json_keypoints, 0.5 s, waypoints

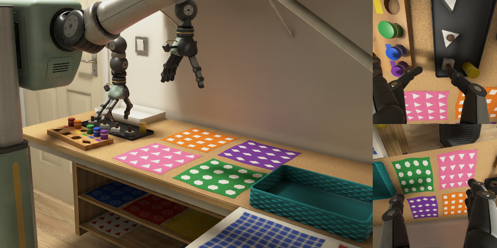R 380 -364 1110, 0 1 -100, 1 100 1, 126, tips 0 -75 145, 23 74 147, 0 74 147, -23 74 147. L 476 73 875, 0 1 -100, 99 -10 -1, 51, tips 0 35 145, 23 -102 129, 0 -34 147, -23 -103 129. Base. Camera -724 -1275 1373, 75 60 -28, 64 -77 3
{"right": {"points": [380.9, -364.1, 1230.3, 379.8, -436.6, 1109.9, 380.8, -290.5, 1110.6], "thumb": [0.0, -75.3, 145.1], "index": [23.0, 73.6, 146.7], "middle": [0.0, 73.6, 146.7], "ring": [-23.0, 73.6, 146.7]}, "left": {"points": [476.2, 72.5, 995.3, 510.8, 69.7, 875.2, 440.5, 77.0, 875.5], "thumb": [0.0, 34.8, 144.7], "index": [23.0, -102.3, 129.1], "middle": [0.0, -33.7, 146.7], "ring": [-23.0, -102.6, 129.0]}, "base": [0.0, 0.0, 0.000]}

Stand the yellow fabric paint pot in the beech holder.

{"right": {"points": [380.5, -364.0, 1230.5, 379.5, -436.5, 1110.2, 380.5, -290.4, 1110.8]}, "left": {"points": [574.2, 41.3, 988.1, 608.7, 34.9, 867.9, 538.7, 48.6, 868.3], "thumb": [0.0, 35.4, 144.7], "index": [23.0, -102.0, 129.3], "middle": [0.0, -33.8, 146.7], "ring": [-23.0, -102.3, 129.4]}}
